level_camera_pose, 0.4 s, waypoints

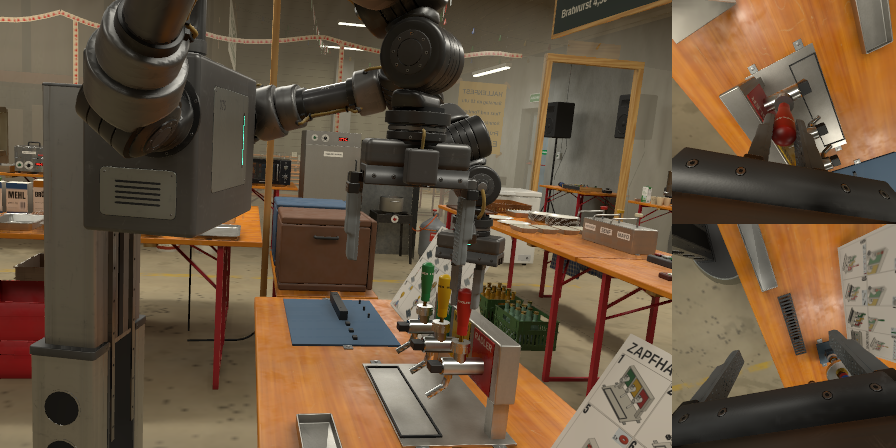R 86 117 623, 0 100 0, 100 0 8, 110. L 251 271 998, 1 100 0, -86 1 51, 25. Base. Camera 1287, 1 15 99, 100 -7 0
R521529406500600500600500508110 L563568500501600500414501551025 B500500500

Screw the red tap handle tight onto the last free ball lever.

L563568499500600500414500551040
